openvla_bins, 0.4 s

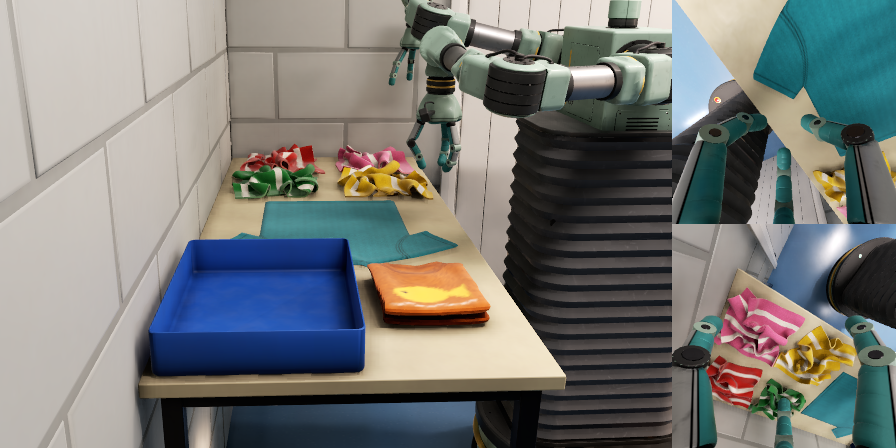R 232 -430 2042, -1 95 31, 6 31 -95, 142, tips 0 -82 147, 71 41 147, -71 41 147. L 217 -133 1482, 0 95 31, -100 1 -4, 45, tips 0 30 147, 26 -15 147, -26 -15 146. Base. Camera 506, 1 -95 -31

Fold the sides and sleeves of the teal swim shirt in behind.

128 128 128 128 128 128 255 128 128 128 128 128 128 128 128 128 130 145 118 129 79 112 81 128 128 128 128 128 128 128 128 128 128 128 128
